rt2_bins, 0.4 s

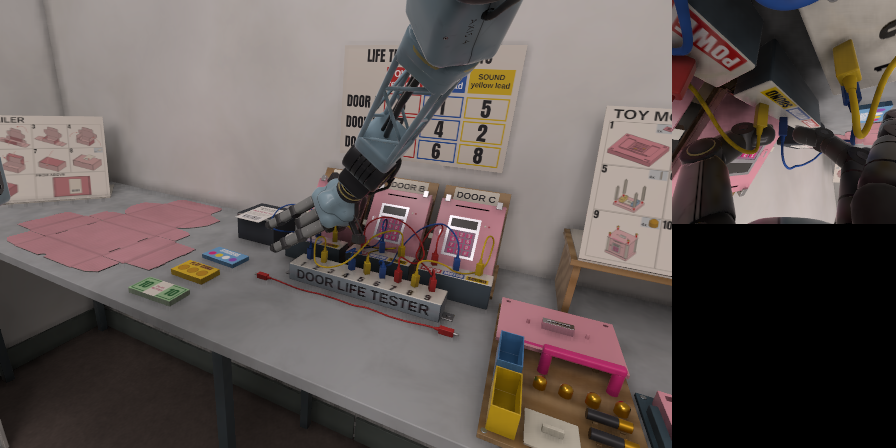R 582 639 78, -17 67 -72, -97 -24 0, 21, tips 0 -23 158, 30 125 157, 0 21 160, -30 118 163. Base. Camera 375 -188 402, 27 90 -34, 96 -27 5

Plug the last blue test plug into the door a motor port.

0 134 119 147 94 121 128 220 128 128 128 128 128 128 128 128 128 128 131 125 128 128 128
